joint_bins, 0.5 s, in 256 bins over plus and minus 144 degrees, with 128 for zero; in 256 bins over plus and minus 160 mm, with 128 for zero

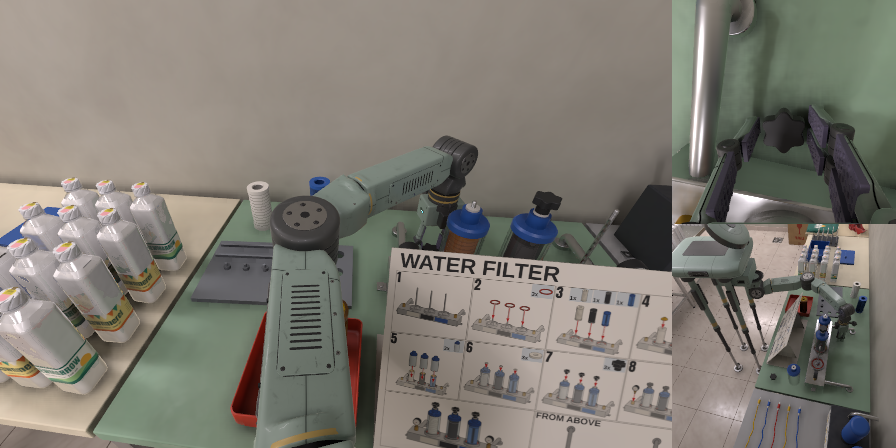R joints -12 96 91 67 84 92 -63, 815 -240 27, 0 0 -100, 13 -99 0, 50. Torso joints 602. Base. Camera 243 -1 545, 79 -1 -61, -1 -100 0

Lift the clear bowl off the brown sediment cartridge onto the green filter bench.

128 132 125 127 126 131 129 106 128 128 128 128
